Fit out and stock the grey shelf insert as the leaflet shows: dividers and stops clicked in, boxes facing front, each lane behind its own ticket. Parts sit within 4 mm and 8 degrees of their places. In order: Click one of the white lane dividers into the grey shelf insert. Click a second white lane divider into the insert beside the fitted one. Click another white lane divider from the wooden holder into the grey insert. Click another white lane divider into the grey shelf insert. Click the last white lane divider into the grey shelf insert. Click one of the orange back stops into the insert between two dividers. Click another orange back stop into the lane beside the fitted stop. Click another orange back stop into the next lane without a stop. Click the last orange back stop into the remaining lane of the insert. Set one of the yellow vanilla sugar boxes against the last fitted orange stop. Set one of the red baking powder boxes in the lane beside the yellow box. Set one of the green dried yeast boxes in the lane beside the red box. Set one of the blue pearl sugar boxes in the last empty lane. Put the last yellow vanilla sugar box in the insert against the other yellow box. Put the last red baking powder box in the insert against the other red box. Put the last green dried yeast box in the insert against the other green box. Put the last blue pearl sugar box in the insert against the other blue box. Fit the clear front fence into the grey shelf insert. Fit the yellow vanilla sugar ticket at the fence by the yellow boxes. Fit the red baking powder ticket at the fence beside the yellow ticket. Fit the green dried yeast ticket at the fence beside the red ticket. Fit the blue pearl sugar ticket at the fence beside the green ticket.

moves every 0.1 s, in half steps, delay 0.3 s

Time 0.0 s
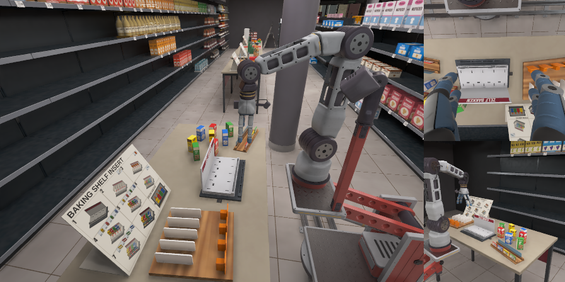C528 R533601460499600499481499402126t518426647i518574647m482574647r482426647e625519469

hold
B500500505
B500498518
B500497535
B500495551
B500495562
B499494568
B499494568
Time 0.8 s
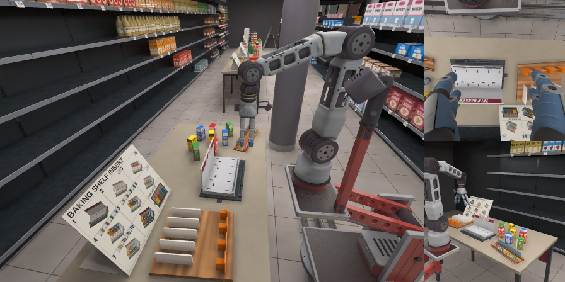C528 R533601450499600499488499401126t518426647i518574647m482574647r482426647e625519466

B499494563
B499496552
B499497538
B500499520
hold
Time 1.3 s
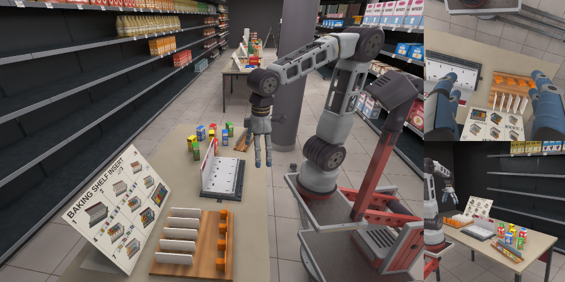C528 R539601416499600499512500401126t518426647i518574647m482574647r482426647e624519454

hold
hold
hold
R498500500
R492500501t500504500i500496500m500496500r500504500
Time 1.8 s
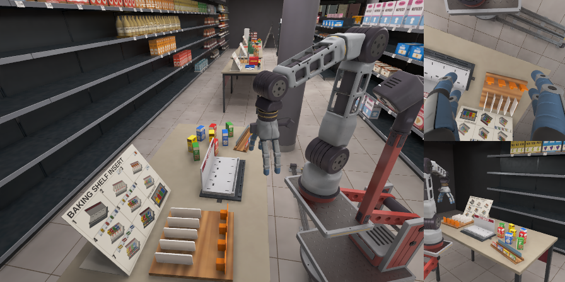C528 R542601409499600499517499401126t518426647i518574647m482574647r482426647e625519450

R484500500t500507500i500493500m500493500r500507500
R478502501500502500500t500510500i500490500m500490500r500510500
R474506501t500510500i500490500m500490500r500510500
R468516502500502500500t500509500i500490500m500490500r500510500
R462528503500504500500t500506500i500490500m500490500r500510500
R458532503t500505500i500489500m500489500r500511500
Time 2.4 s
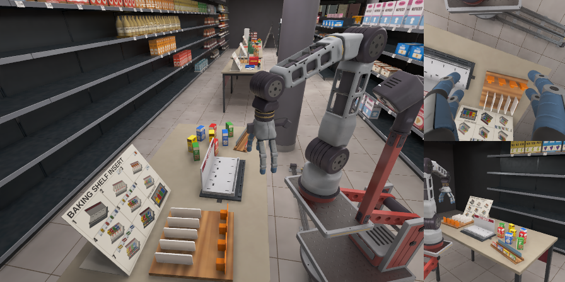C528 R539601409500600499517499401120t518432647i518568647m482568647r482432647e622519448

R458534503500504500500t500505500i500489500m500489500r500511500
R456536502500504500500t500507500i500489500m500489500r500511500
R456536502500506502500t500508500i500489500m500489500r500511500
R456538504500506502500t500508500i500489500m500489500r500511500
R454538504500506500500t500508500i500489500m500489500r500511500
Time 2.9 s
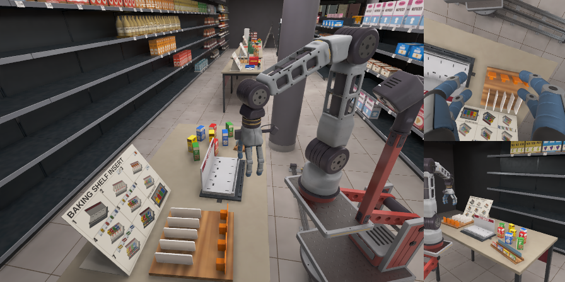C528 R529608410500600499514499401089t518445647i518550647m482550647r482450647e612518444

R454538502500506500500t500508500i500488500m500488500r500512500
R454536502t500508500i500488500m500488500r500512500
R456538504500504502500t500509500i500488500m500488500r500512500
R454538504500506500500t500510500i500494500m500494500r500506500
R454536502500506500500t500511500i500495500m500495500r500505500
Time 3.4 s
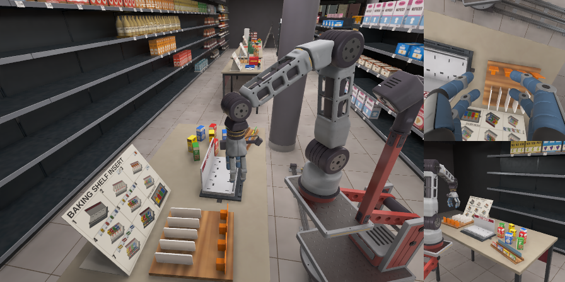C528 R517618411500600499508499400061t518457647i518534647m482534647r482466647e599520440

R454538502500506500500t500511500
R456538504500506502500t500504499i500493498m500493498r500507498
R454538504500506502500t500513495i500479492m500479492r500521492
R454536502500506500500t500503500i500501500m500501500r500499500
R454538502500506500500
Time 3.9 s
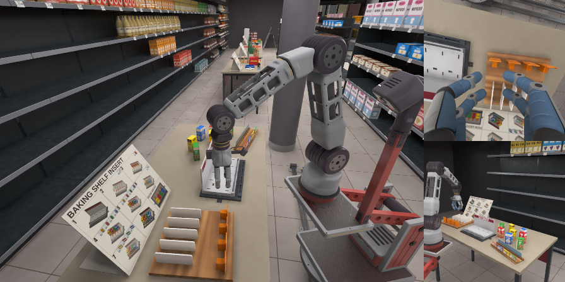C528 R504628411500600499504499400034t518473647i518523647m482523647r482477647e585524436

R456538504500506502500
R456538504500506502500i500505501m500505501r500495501
R456536502500504500500
R458536501500504500500
R460534503500504500500
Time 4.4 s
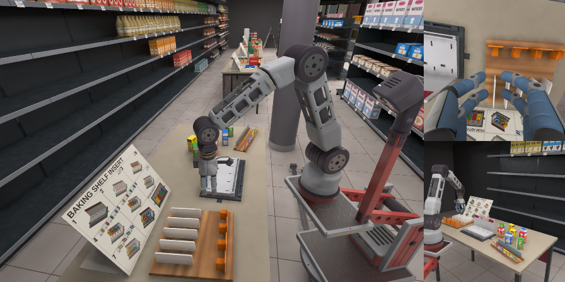C528 R492638412500600500498500400026t518478647i518520646m482520646r482480646e571529434

R462532503500504502500
R464530503500504502500
R468526502500504500500
R470526502
R474526501500502500500
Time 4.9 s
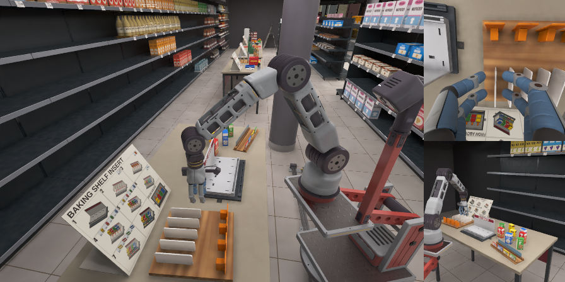C528 R481647413500600500494500400028t518478647i518522647m482522647r482478647e559536432

R478524501500502502500
R482522500
R486520502500502500500
R488520502
R494512501
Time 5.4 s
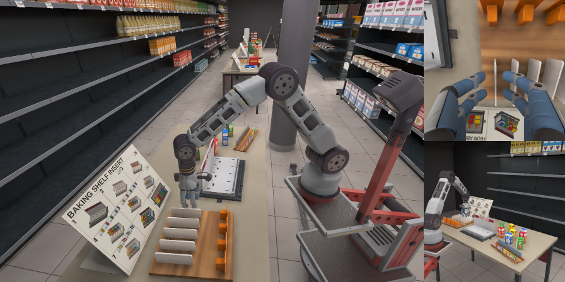C528 R474654413500600500492500400028t518478647i518522647m482522647r482478647e552542431

hold
hold
R498520498t500502500i500498500m500498500r500502500
R496540497t500506500i500495500m500495500r500505500
R498544496
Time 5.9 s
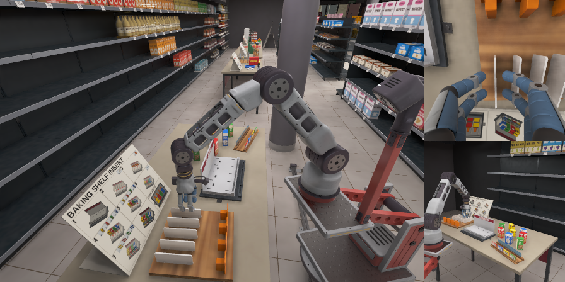C528 R471658413500600500491500400028t518478647i518522647m482522647r482478647e548544431

R500530500500500502500t500506500i500495500m500495500r500505500
R500516500t500506500i500495500m500495500r500505500
Rt500506500i500495500m500495500r500505500
Rt500506500i500495500m500495500r500505500
Rt500506500i500495500m500495500r500505500
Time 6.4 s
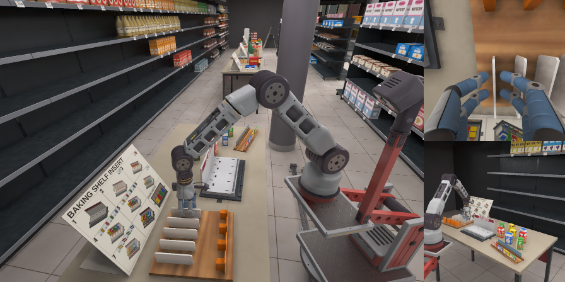C528 R470665413500600500491500400017t518484647i518517647m482517647r482483647e545548430

Rt500506500i500495500m500495500r500505500
Ri500495500m500495500r500505500
Rt500500499i500499500m500497500r500505500
R500496500t500503498i500497499m500498499r500501499
R500478500t500516492i500480490m500481490r500518490
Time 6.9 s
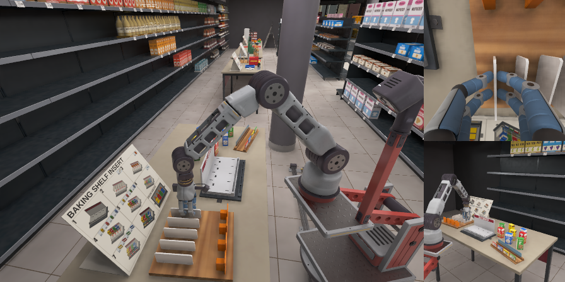C528 R471666413499600500491500400002t518493647i518511647m482511647r482490647e545548430

R500454500t500527484i500464477m500465477r500533477
R502426500t500534477i500456465m500456466r500542467
R504408501t500532478m500458467r500541468
R510396503
R519394506500502500500r500540469
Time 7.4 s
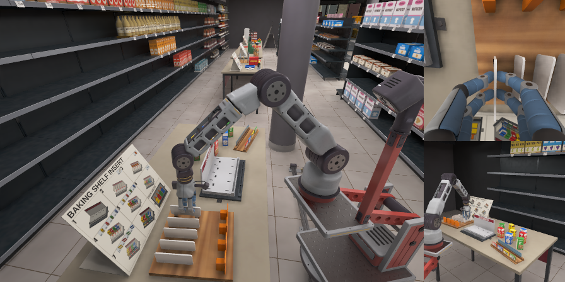C528 R471661413499600500491500400000t518495646i518509647m482508646r482494645e547546430

R540402511
R561420518500502498500
R581460532500502498500
R591496547
R587518563500502500500
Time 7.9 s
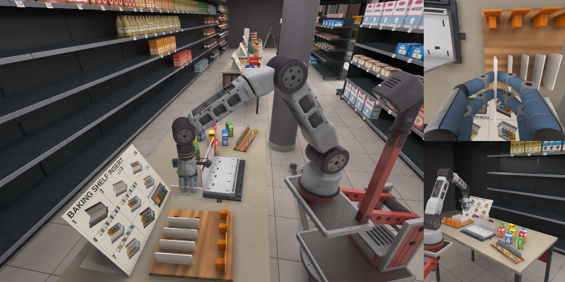C528 R475635414499600500490500401000t519496646i518509646m482507646r482494645e560535433

R578524577
R568526588500504498500
R562524591
R556524594502502498500
R555524596502502500500
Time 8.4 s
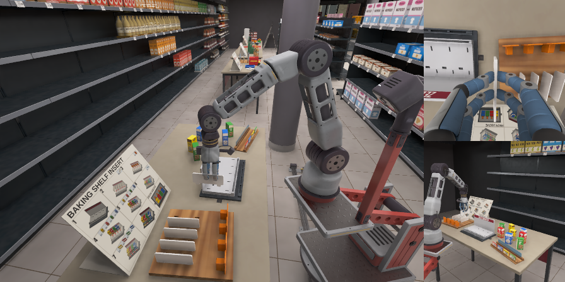C528 R497633428499600499488499401000t519496646i518509646m482507646r482494645e579525440

R549526599
R547526599502502500500
R545526599502504498500i500456464
R543526599
R539526602502502500500
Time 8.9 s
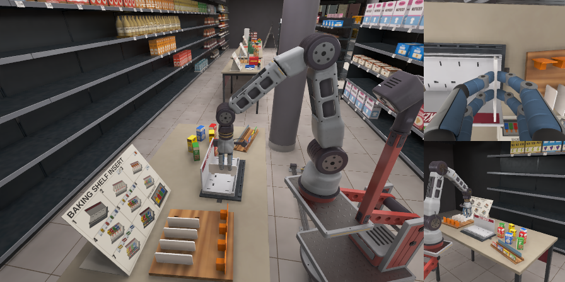C528 R512640453499600499486499401000t519496646i518509646m482507646r482494645e589522448

R536526604502502500500
R528524605
R518524607502502500500
R503522602502504500500
R488520594
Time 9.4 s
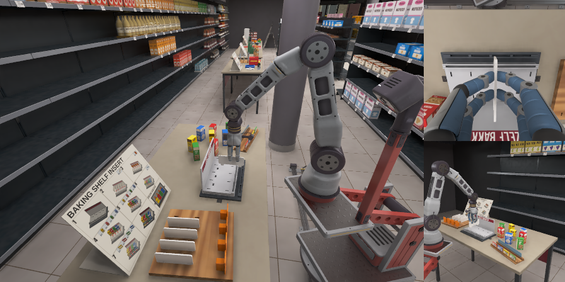C528 R523647480500600500483500401000t519496646i518509646m482507646r482494645e590522456

R476518582
R473516568r500539470
R477520553
R483520539
R491514521
